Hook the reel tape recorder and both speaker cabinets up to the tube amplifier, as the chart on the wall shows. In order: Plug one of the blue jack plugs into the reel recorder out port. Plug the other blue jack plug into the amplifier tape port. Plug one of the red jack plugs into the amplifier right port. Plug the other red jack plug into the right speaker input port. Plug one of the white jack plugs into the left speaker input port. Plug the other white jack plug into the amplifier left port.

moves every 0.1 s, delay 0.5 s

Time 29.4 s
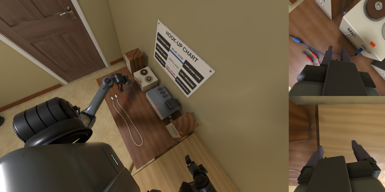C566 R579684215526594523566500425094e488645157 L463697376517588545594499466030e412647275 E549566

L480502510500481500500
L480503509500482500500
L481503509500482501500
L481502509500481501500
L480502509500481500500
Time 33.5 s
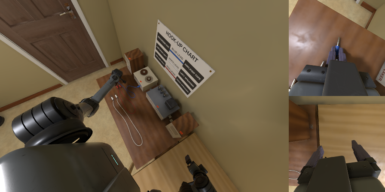C566 R579684215526594523566500425094e488645157 L425715395464588532567500575013e416642295 E549566

L523485478500518501500
L524492478500519501500e488501480
L524498478499519500500e490501480
L524500478499519499500
L525500477500519499500
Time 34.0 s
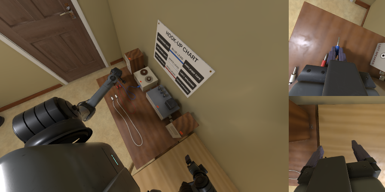C566 R579684215526594523566500425094e488645157 L430703390469588537576499564012e411643289 E549566

L525501477500518500500
L524501477500518500500
L524500477500519500500
L525501476500519500500
L525501477500518500500
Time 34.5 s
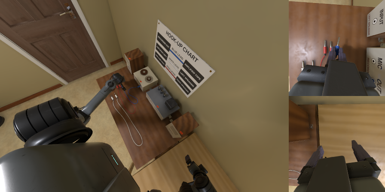C566 R579684215526594523566500425094e488645157 L443699377484588545594500533012e405644277 E549566

L524500477500518499500
L524500476499519499500e495498491
L524501475499519500500e495497495
L525500476500519500500
L526500476500519500500
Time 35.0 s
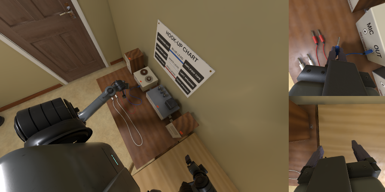C566 R579684215526594523566500425094e488645157 L457700364501587548600501497012e400643268 E549566

L524501476500519500500
L524500476500519500500
L524500475500518500500
L524500475499518500500
L524500475499519499500
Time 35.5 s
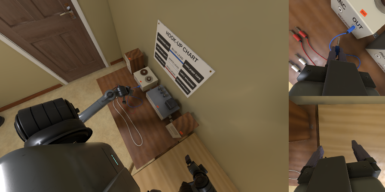C566 R579684215526594523566500425094e488645157 L471700351518588545592500462012e397642264 E549566

L523500476500518499500
L520500478500516500500
L517500482500513500500
L513501486500510500500
L509501490500507500500
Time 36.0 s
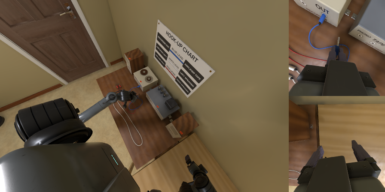C566 R579684215526594523566500425094e488645157 L484700337532588535573500432012e396641265 E549566

L504500495499504500500
hold
hold
hold
L505502496
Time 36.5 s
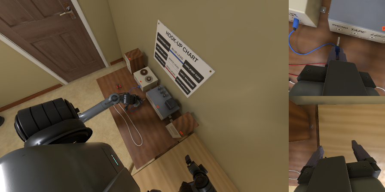C566 R579684215526594523566500425094e488645157 L494700327541588526553501415012e397641268 E549566

L509505491
L512507487
L514508485
L516507486
L516507489
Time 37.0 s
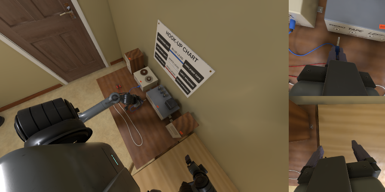C566 R579684215526594523566500425094e488645157 L495700326541588524551500414012e397642268 E549566

L512505495
L509502501
L507500503
L506500503
L506500503
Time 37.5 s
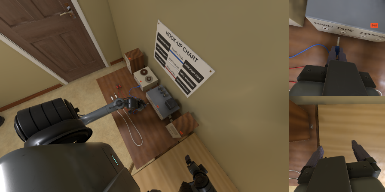C566 R579684215526594523566500425094e488645157 L502704319541588524551500414012e400643267 E549566

L507500504
L507500505
L507500504
L507499504501500499500
L508499505
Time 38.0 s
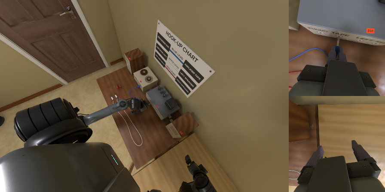C566 R579684215526594523566500425094e488645157 L507705319541588524551500414012e403645269 E549566

L509498506
L508498505501500499500
L506498504501500498500
hold
hold
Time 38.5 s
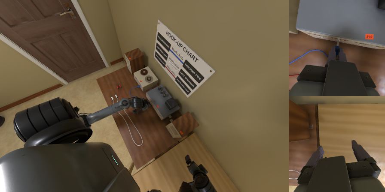C566 R579684215525594523566500425094e489645157 L510705321541588525551500414012e407646270 E549566

L508498504
L510498506
L511498507
L512498507
L511497506501500498500
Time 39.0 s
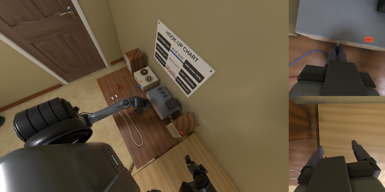C566 R579684215525594523566500425094e489645157 L511705322541588525551500414012e409646271 E549566

L510497506
L510497506
L511497507502500497500
L512497507
hold
